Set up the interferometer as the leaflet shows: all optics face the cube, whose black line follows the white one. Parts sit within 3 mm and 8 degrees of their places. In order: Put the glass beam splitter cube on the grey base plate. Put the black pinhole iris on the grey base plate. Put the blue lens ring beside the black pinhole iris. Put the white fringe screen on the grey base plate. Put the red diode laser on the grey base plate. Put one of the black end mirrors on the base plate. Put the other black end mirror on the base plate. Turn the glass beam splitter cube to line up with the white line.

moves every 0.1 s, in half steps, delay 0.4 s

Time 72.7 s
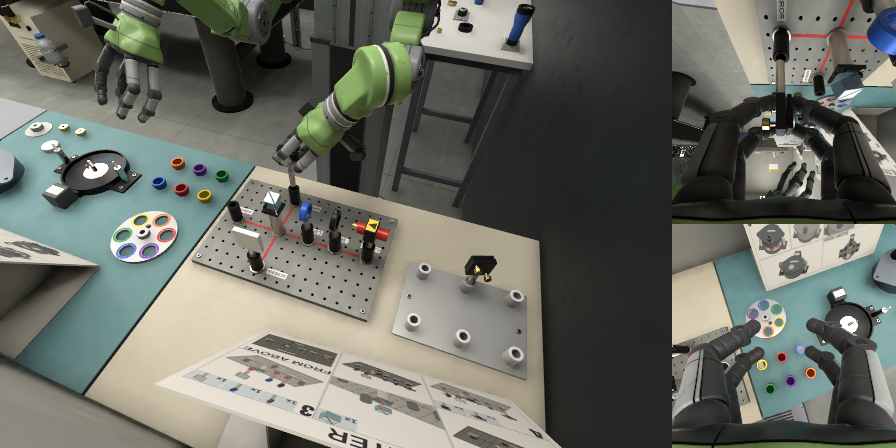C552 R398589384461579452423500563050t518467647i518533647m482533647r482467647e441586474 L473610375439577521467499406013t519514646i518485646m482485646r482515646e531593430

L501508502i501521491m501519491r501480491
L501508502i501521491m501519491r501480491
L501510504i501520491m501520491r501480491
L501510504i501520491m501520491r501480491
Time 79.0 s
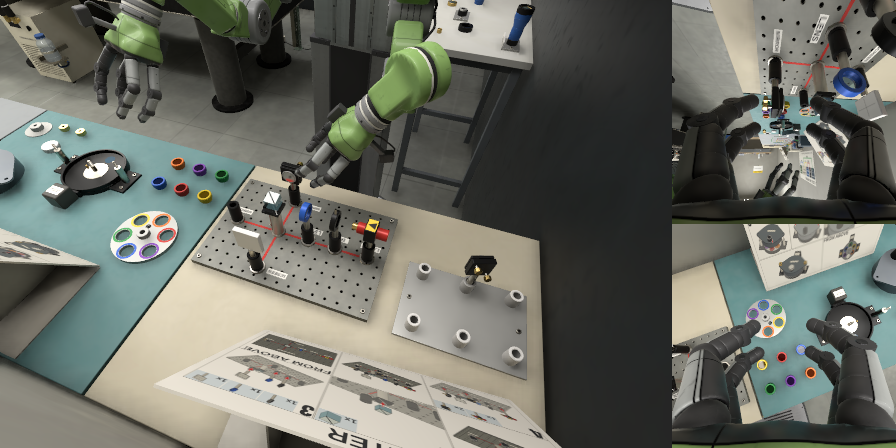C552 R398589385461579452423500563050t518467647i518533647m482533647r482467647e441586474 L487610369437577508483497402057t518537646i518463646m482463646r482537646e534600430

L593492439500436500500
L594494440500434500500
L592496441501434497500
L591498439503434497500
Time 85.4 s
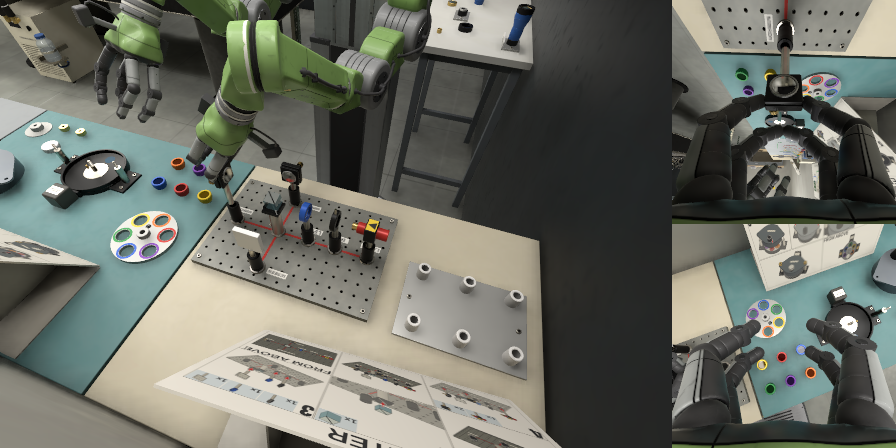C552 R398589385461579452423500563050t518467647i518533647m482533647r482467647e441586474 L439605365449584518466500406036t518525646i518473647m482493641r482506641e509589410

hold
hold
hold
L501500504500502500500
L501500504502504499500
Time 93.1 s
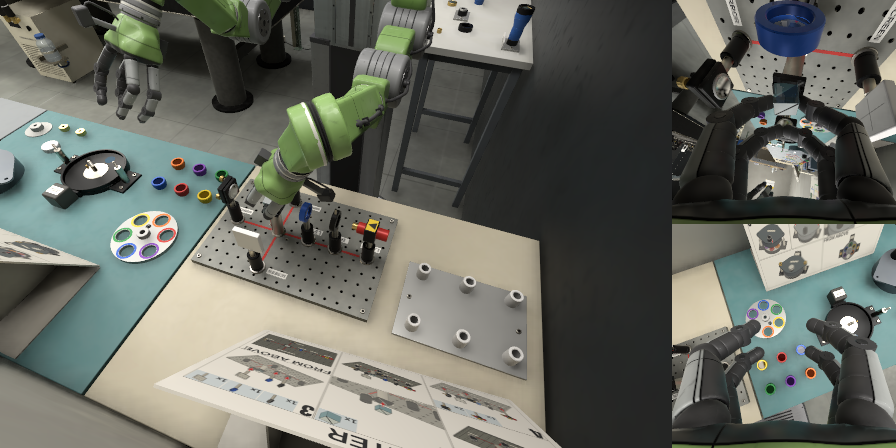C552 R398589384461579452423500563050t518467647i518533647m482533647r482467647e441586474 L462618356455582534466519408020t518519647i518483645m482494642r482505642e518585405

L502498499492498503500
L503498501487500505500
L502498506481500506500
L503500509481500506500
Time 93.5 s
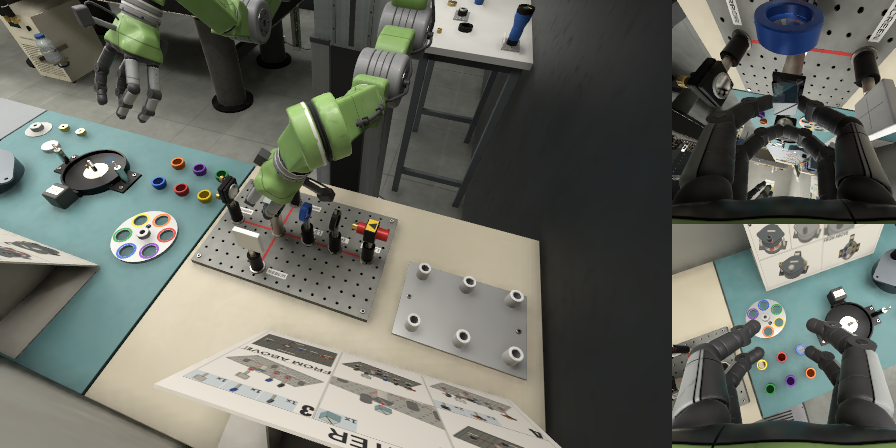C552 R398589385461579452423500563050t518467647i518533647m482533647r482467647e441586474 L462617356455582534466519408020t518518647i518483646m482494642r482505642e518585405

L503500509484500508500
L504500505489498506500
L503498501
hold
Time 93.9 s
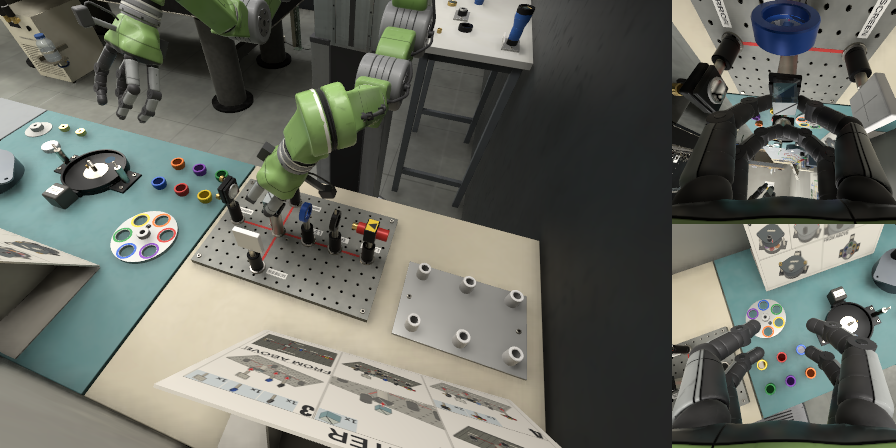C552 R398589384461579452423500563050t518467647i518533647m482533647r482467647e441586474 L462618356451584524466508406020t518518647i518483646m482494642r482505642e520589408

hold
L501500502t500482493i501522491
L501502502499502498500
L501504502497502497500
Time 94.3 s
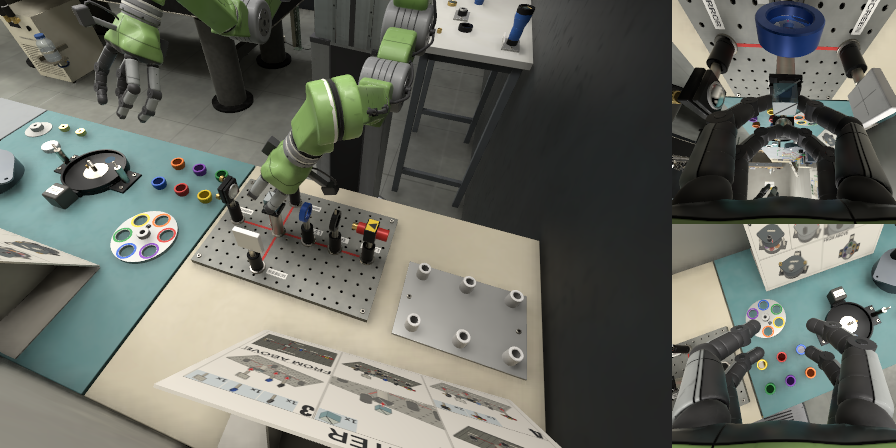C552 R398589385461579452423500563050t518467647i518533647m482533647r482467647e441586474 L462617357448584518467501406020t518518647i518483646m482494642r482505642e521593412

L501506502497500497500
L501504502
hold
hold
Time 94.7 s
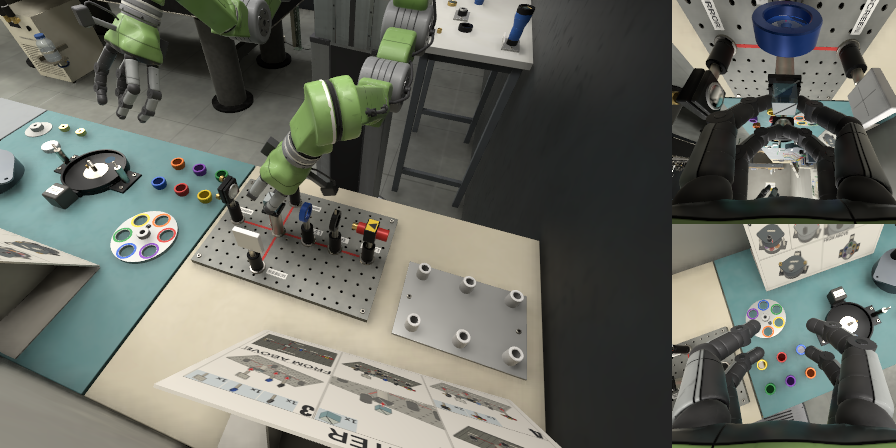C552 R398589385461579452423500563050t518467647i518533647m482533647r482467647e441586474 L462618357449584519466501406020t518518647i518482646m482494642r482505642e521592412

Lt500491497i500512496m500505498r500495498
L501500502t500501500i500501500m500501500r500499500
Li500499500m500499500r500501500
Lt500501500i500499500m500498500r500501500
Lt500502500i500498500m500498500r500502500
L501496502t500503500i500498500m500497500r500503500
L501478504t500508500i500491500m500488502r500514502
L507460502500498500500t500512500i500487500m500480503r500522503
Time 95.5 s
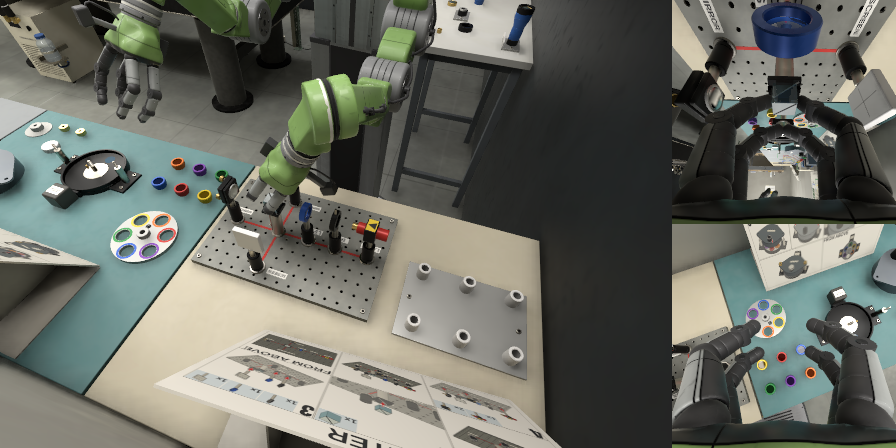C552 R398589385461579452423500563050t518467647i518533647m482533647r482467647e441586474 L462618357450585518467500406023t518519647i518481647m482493643r482506643e521593412

L526450502501492502500t500516500i500483500m500476503r500526503
L551450501502484506500t500511500i500489500m500481502r500519502
L582448499504474511500r500511501
L605446498503468516500r500505501
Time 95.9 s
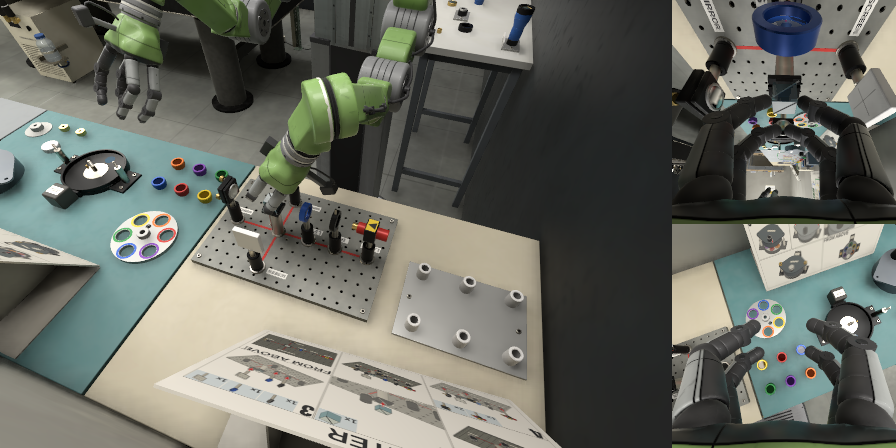C552 R398589384461579452423500563050t518467647i518533647m482533647r482467647e441586474 L462617357450585518467500406030t518523647i518477647m482488643r482511643e521592412

L616448498503464514500m500497500
L618452500503462508500
L620454499501460502500r500501500
L618456498501462497500
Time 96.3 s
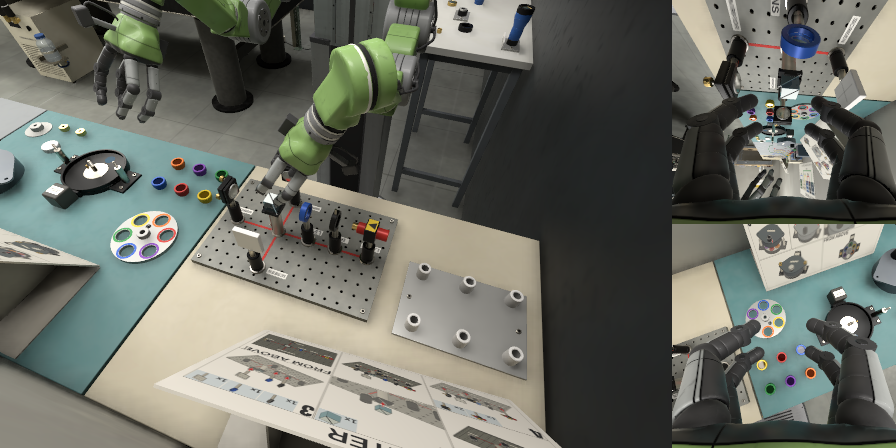C552 R398589385461579452423500563050t518467647i518533647m482533647r482467647e441586474 L473606356445582512478500402059t518538647i518463647m482465646r482535646e526590415

L609462498501464497500
L599470498501466497500
L577484497501474497500
L552494499500482500500
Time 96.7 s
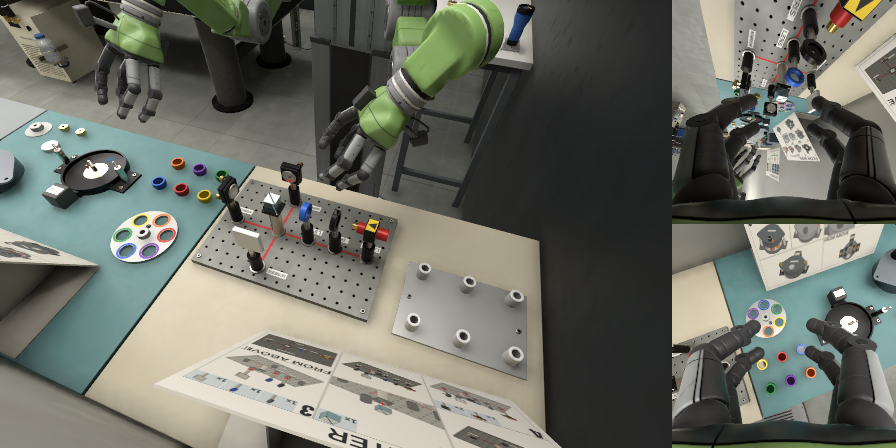C552 R398589384461579452423500563050t518467647i518533647m482533647r482467647e441586474 L498595355438578495507499400060t518538647i518462647m482462646r482537647e537589423

L525498500
L509498501
hold
hold
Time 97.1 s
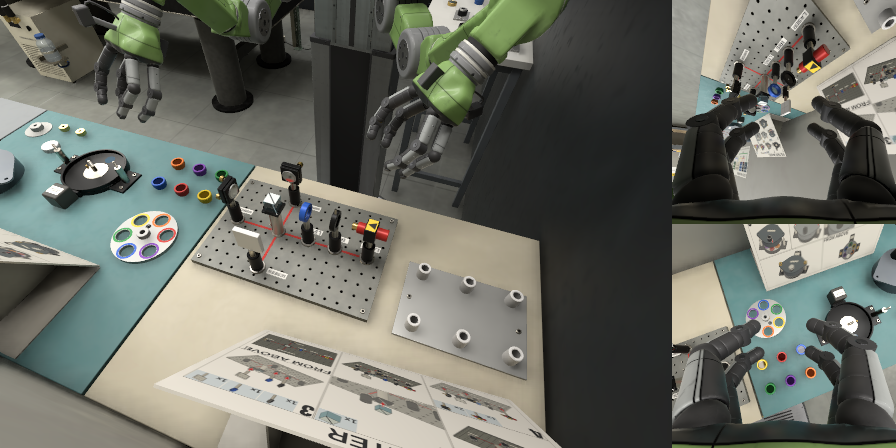C552 R398589385461579452423500563050t518467647i518533647m482533647r482467647e441586474 L519589354441579481531500405060t518538647i518462647m482462646r482538647e543583428

hold
hold
L499500504
hold
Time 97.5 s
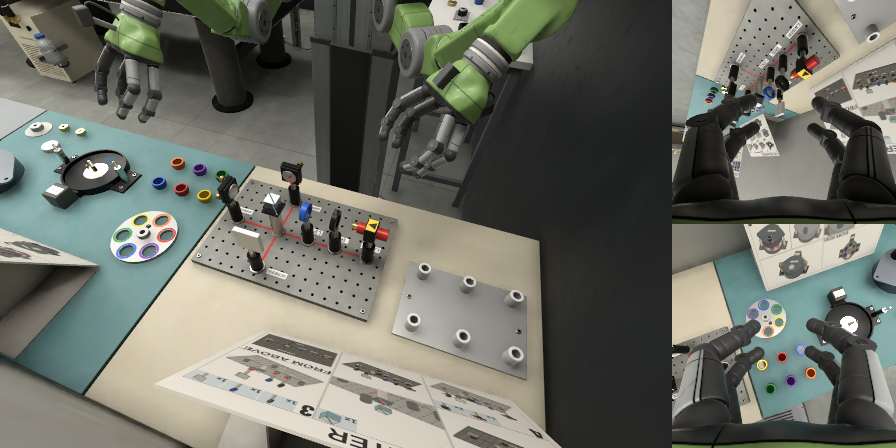C552 R398589384461579452423500563050t518467647i518533647m482533647r482467647e441586474 L523589354442579478535500406060t518538647i518462647m482462646r482538647e543583429

L499498503
hold
hold
hold
hold
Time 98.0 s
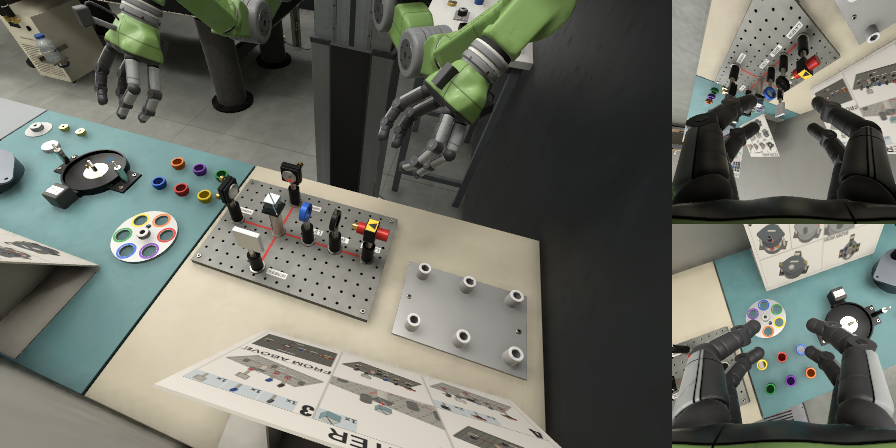C552 R398589384461579452423500563050t518467647i518533647m482533647r482467647e441586474 L523589354442579478535500406060t518538647i518462647m482462646r482538647e543583429

hold
hold
hold
hold
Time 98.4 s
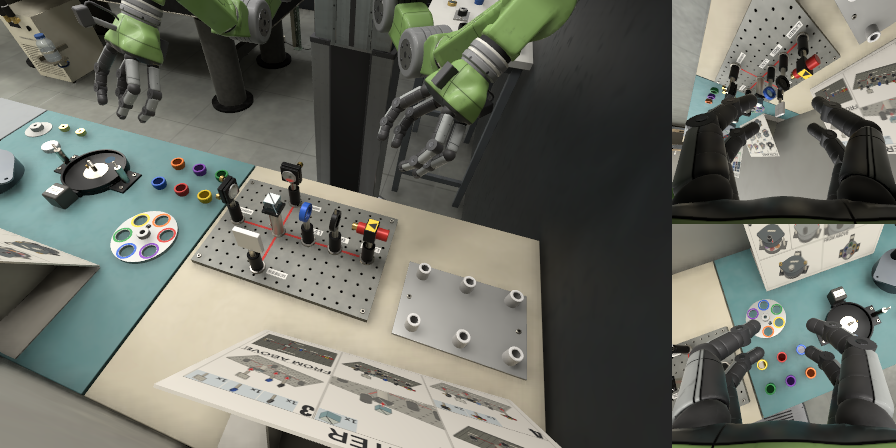C552 R398589384461579452423500563050t518467647i518533647m482533647r482467647e441586474 L523589354442579478535500406060t518538647i518462647m482462646r482538647e543583429

hold
hold
hold
hold
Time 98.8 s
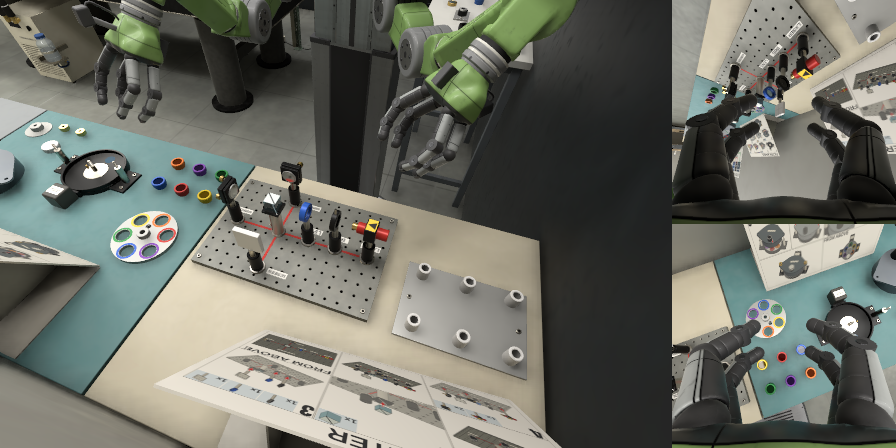C552 R398589384461579452423500563050t518467647i518533647m482533647r482467647e441586474 L523589354442579478535500406060t518538647i518462647m482462646r482538647e543583429

done
